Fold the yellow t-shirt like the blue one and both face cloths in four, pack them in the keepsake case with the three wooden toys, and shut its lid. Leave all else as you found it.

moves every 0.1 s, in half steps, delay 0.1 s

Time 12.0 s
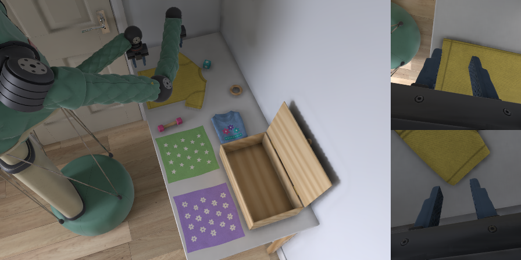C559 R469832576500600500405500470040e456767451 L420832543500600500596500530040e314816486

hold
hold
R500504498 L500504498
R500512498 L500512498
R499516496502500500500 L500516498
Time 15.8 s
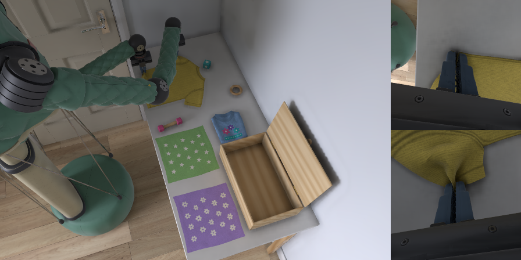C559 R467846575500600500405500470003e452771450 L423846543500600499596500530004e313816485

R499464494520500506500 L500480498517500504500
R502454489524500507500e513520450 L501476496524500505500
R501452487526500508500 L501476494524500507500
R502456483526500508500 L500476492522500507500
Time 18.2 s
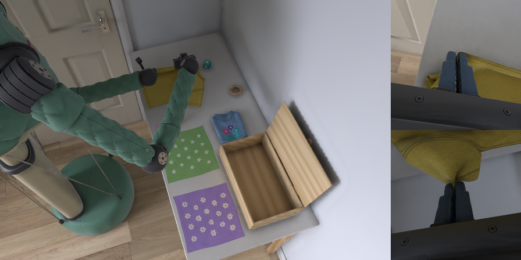C559 R476820545476557579405500470003e452791381 L427833530478567571595500530004e316815471

R498496498
hold
R496496501
hold
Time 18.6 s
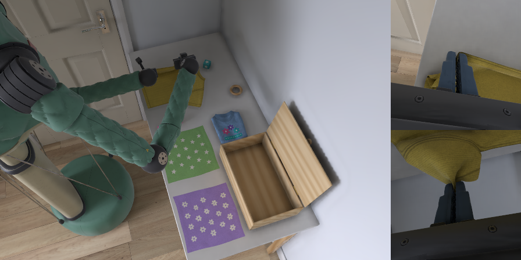C559 R476820544476557579405500470003e452791381 L427833530478567571595500530004e316815471

hold
hold
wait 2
R497498497502500502500 L498498498502516500500
R499498494506500501500 L498498498502532498500
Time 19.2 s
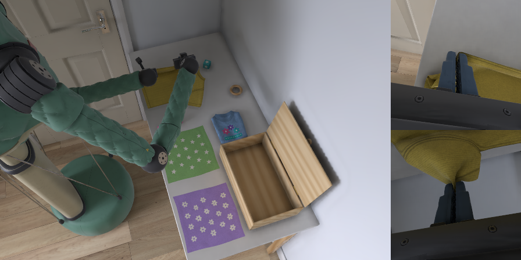C559 R476820545476557579405500470003e452791381 L427833530478567571595500530004e316815471

R499498494506500501500 L494496501502538498500
R499498494506500501500 L496496501503538497500
R501500494507500503500 L498498500503538497500
R501500494507500503500 L500498498504538499500e450502552
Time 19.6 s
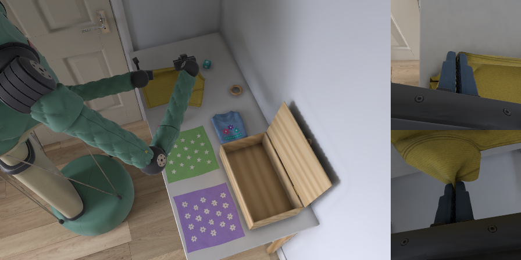C559 R476820543475553581405500470003e451791379 L427833530498566575600498504004e304816478

R501500494507500503500 L498498498504538499500
R501502494506500501500 L498498500502536498500
R499500494506500501500 L498498500502538498500
R501500494507502503500 L498496500503538497500e451492566
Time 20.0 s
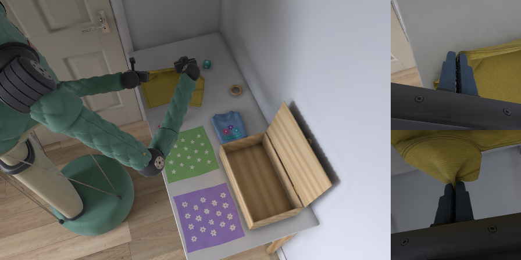C559 R477821542474549583405500470003e449793377 L427833530520564574597497476004e291816488

R501500494507502503500 L498496500503538497500
R499502494506500501500 L498496500502534498500
L498498500502522500500
L498498498
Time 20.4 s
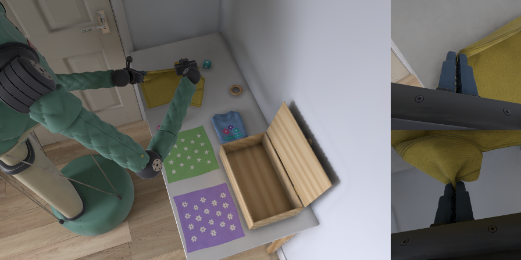C559 R477822541474544586404500471003e447794376 L427832530538562568588497453004e280814501

hold
hold
hold
L498498500
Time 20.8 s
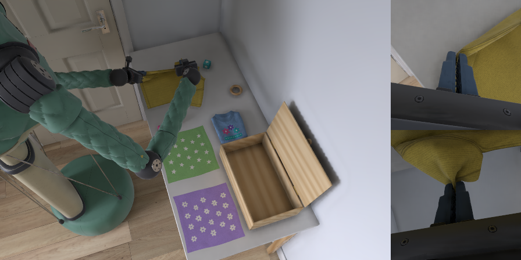C559 R477822541474544586404501470003e446794376 L427833530543562566585497447004e279814503

L498498502
R497496503 L497498503
hold
L498498500
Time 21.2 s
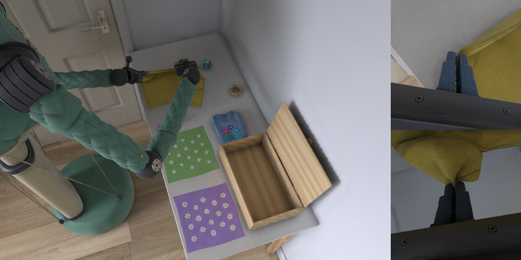C559 R477822541474544586404501470003e446794376 L427833530543562566585497447004e279814503

hold
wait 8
L497498503 B500499500
R497498503 B499498500
R495498507 L495498505 B499497500
